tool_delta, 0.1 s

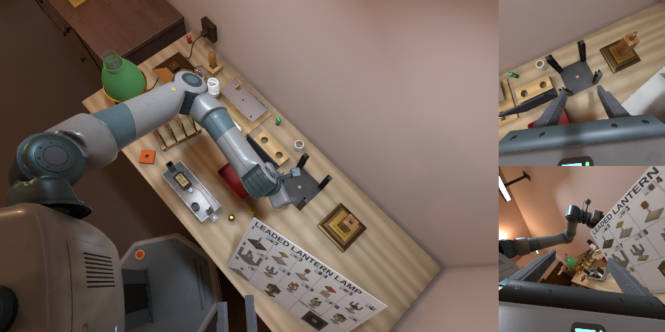R -5 894 -54, -9 -4 100, 50 86 8, 128. L 155 988 286, 41 89 18, 41 0 -91, 76. Base. Camera 1927, 3 94 35, 100 -3 0

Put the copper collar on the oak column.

R500500500 L461442491496504509500 B500500500
